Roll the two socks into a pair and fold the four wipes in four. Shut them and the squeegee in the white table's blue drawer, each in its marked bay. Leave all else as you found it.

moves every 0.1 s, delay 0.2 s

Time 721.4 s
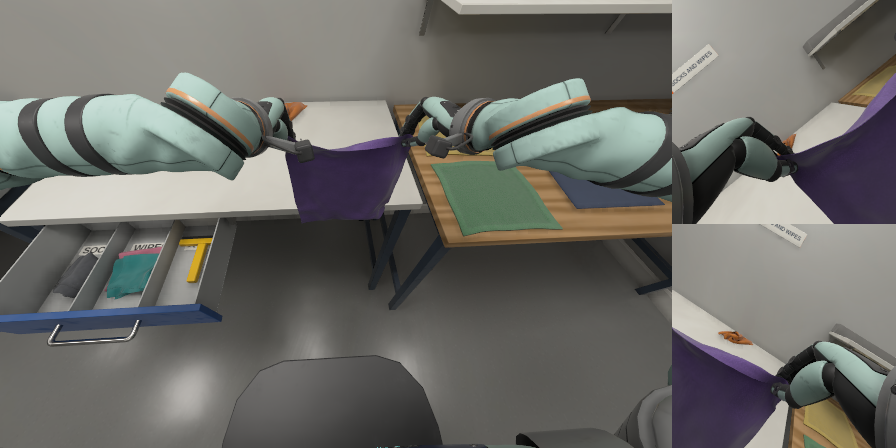C555 R532562336468588534496462593000t514536603i517546605m504544604e618542277 L480561334516591538504538408000t512466605i519458605m503464604e399537289 E497545

R500527498 L500527498
R500528498501500500500 L500529498501500500500e500519500
R500527498501500500500 L500528498
R500524498502500500500 L500524497501500500500
R499520498 L499519498
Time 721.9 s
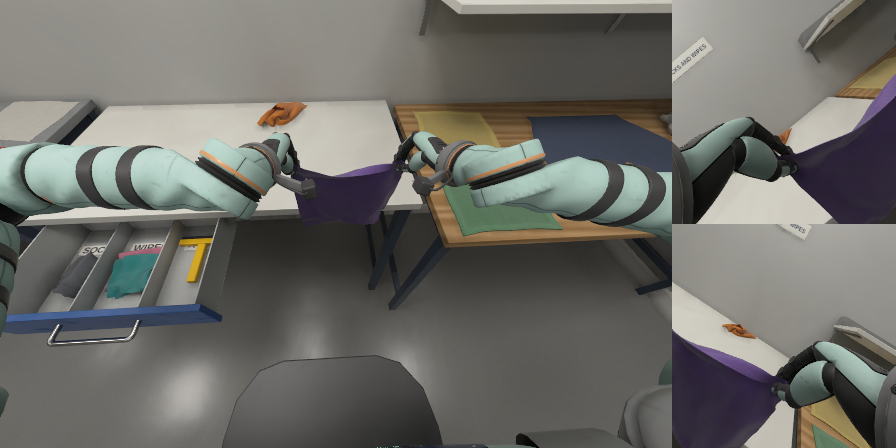C555 R532576335468588535496461592000t514536603i517546605m504544604e619551276 L480576333516591539504539408000t512466605i519458605m503464604e399546289 E497545

R499513501 L499513501
R499507506499500500500 L499508506
R499504515 L499504515499500500500
R498502523499500500500 L498502523498500500500
R498500527498500500500e491498512 L498501526e503495503
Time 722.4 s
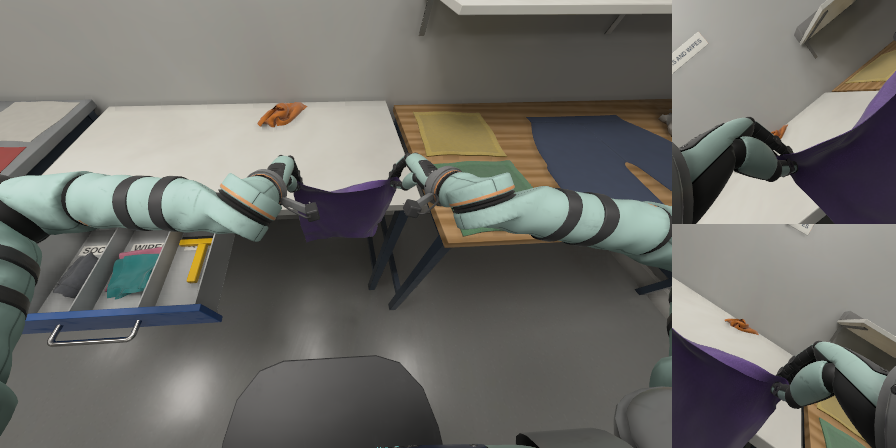C555 R532586337468587536496460592000t514536603i517546605m504544604e618558275 L480586334516590540504540408000t512466605i519458605m503464604e399553289 E497545

R498499526 L498499526499500500500
R499497525 L498497525
R499496523 L498496523
R499496522 L498495522
R498496522 L498496522
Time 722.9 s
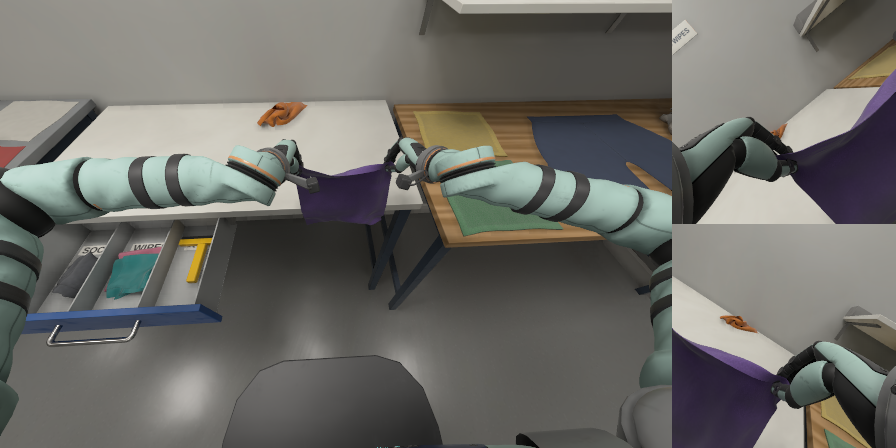C555 R531587351467588534495463593000t514536603i517546605m504544604e614558281 L479587348515591537504537407000t512466605i519458605m503464604e401551290 E497545

R498499522 L499499522
R498501522 L499501522
R499504521 L498504522e508501504
R499507521 L498507521e509502504
R499508520 L498509520e509505504
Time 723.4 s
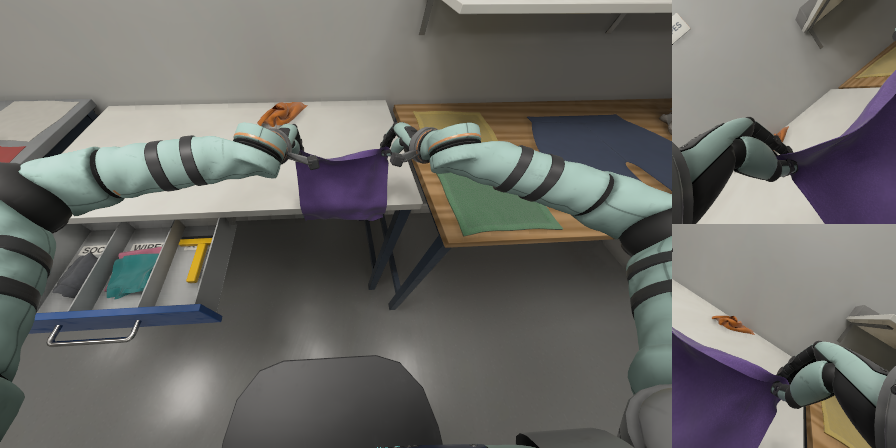C555 R531587364467588534495463593000t514536603i517546605m504544604e608559286 L479587361516591537504537407000t512466605i519458605m503464604e404552292 E497545

R498509519 L498510519
R498510519 L498510519
R499510518 L499510518
R500509514 L499509513
R500506508 L499506508
